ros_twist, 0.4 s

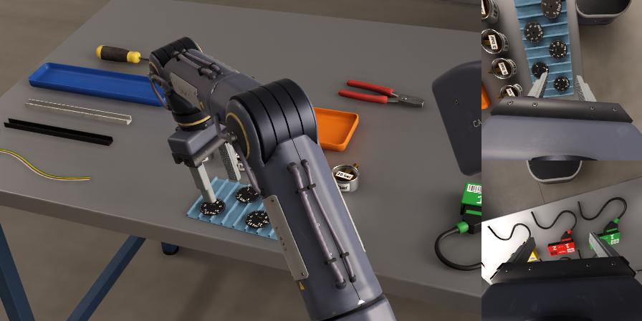R 444 35 192, 0 0 -100, 0 100 0, 110. L 344 615 68, 0 -23 -97, -99 10 -3, 56. Camera -485 -27 892, 65 47 -60, 53 -85 -9

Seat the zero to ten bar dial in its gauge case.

right_twist: {linear: {x: 0.000, y: 0.000, z: 0.000}, angular: {x: 0.00, y: 0.00, z: 0.00}}
right_gripper: {position: 0.110}
left_twist: {linear: {x: 0.000, y: 0.051, z: -0.040}, angular: {x: -0.06, y: 0.07, z: 0.44}}
left_gripper: {position: 0.056}
